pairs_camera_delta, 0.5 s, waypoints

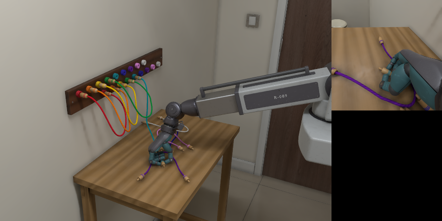R -12 225 1405, 25 96 13, -94 27 -21, 1, tips 18 32 104, 19 60 103, 6 36 87, -8 31 78, -18 32 70. Base. Camera 784, 1 -91 -42

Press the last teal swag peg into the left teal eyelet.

position x=+1 y=+2 z=+1 rotation rx=-0.2 ry=+0.7 rz=+0.4 grip=-1 thumb thumb_x=+2 thumb_y=+16 thumb_z=-8 index index_x=+3 index_y=-15 index_z=-8 middle middle_x=+0 middle_y=-4 middle_z=-7 ring ring_x=+0 ring_y=-2 ring_z=-7 little little_x=+2 little_y=-1 little_z=-7 | base forward=+0 left=+0 turn_left=+0.0
